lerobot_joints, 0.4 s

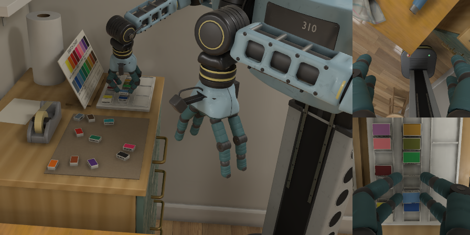R joints 99 113 -118 119 -115 87 49, 243 -535 847, -19 -24 -95, -79 61 0, 25, tips 19 -21 131, 19 21 131, -19 21 132, -19 -21 131. L joints 96 35 -84 106 -82 98 -18, 431 92 1027, 0 0 -100, 0 -100 0, 112, tips 19 66 131, 19 -66 131, -19 -66 131, -19 66 131. Torso joints 686. Base. Camera 872 551 1446, -54 -68 -49, -80 59 6
{"right_j1.pos": 98.8, "right_j2.pos": 112.6, "right_j3.pos": -118.5, "right_j4.pos": 118.8, "right_j5.pos": -115.2, "right_j6.pos": 87.0, "right_j7.pos": 48.8, "right_grip.pos": 22, "right_thumb_x.pos": 18.6, "right_thumb_y.pos": -20.6, "right_thumb_z.pos": 130.8, "right_index_x.pos": 18.6, "right_index_y.pos": 20.6, "right_index_z.pos": 130.8, "right_middle_x.pos": -18.6, "right_middle_y.pos": 21.0, "right_middle_z.pos": 131.7, "right_ring_x.pos": -18.6, "right_ring_y.pos": -21.3, "right_ring_z.pos": 131.0, "left_j1.pos": 96.2, "left_j2.pos": 35.0, "left_j3.pos": -84.0, "left_j4.pos": 106.0, "left_j5.pos": -82.4, "left_j6.pos": 97.8, "left_j7.pos": -18.2, "left_grip.pos": 100, "left_thumb_x.pos": 18.6, "left_thumb_y.pos": 66.1, "left_thumb_z.pos": 131.0, "left_index_x.pos": 18.6, "left_index_y.pos": -66.1, "left_index_z.pos": 131.1, "left_middle_x.pos": -18.6, "left_middle_y.pos": -66.1, "left_middle_z.pos": 131.1, "left_ring_x.pos": -18.6, "left_ring_y.pos": 66.1, "left_ring_z.pos": 131.0, "t1.pos": 686.0, "forward.pos": 0.0, "left.pos": 0.0, "turn_left.pos": 0.0}

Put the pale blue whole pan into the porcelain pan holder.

{"right_j1.pos": 98.2, "right_j2.pos": 111.5, "right_j3.pos": -120.1, "right_j4.pos": 117.7, "right_j5.pos": -115.3, "right_j6.pos": 85.1, "right_j7.pos": 50.5, "right_grip.pos": 23, "right_thumb_x.pos": 18.6, "right_thumb_y.pos": -20.7, "right_thumb_z.pos": 130.6, "right_index_x.pos": 18.6, "right_index_y.pos": 20.6, "right_index_z.pos": 130.5, "right_middle_x.pos": -18.6, "right_middle_y.pos": 16.0, "right_middle_z.pos": 130.5, "right_ring_x.pos": -18.6, "right_ring_y.pos": -16.4, "right_ring_z.pos": 129.6, "left_j1.pos": 96.2, "left_j2.pos": 35.0, "left_j3.pos": -84.0, "left_j4.pos": 106.0, "left_j5.pos": -82.4, "left_j6.pos": 97.8, "left_j7.pos": -18.2, "left_grip.pos": 100, "left_thumb_x.pos": 18.6, "left_thumb_y.pos": 66.1, "left_thumb_z.pos": 131.0, "left_index_x.pos": 18.6, "left_index_y.pos": -66.1, "left_index_z.pos": 131.1, "left_middle_x.pos": -18.6, "left_middle_y.pos": -66.1, "left_middle_z.pos": 131.1, "left_ring_x.pos": -18.6, "left_ring_y.pos": 66.1, "left_ring_z.pos": 131.0, "t1.pos": 686.0, "forward.pos": 0.0, "left.pos": 0.0, "turn_left.pos": 0.0}
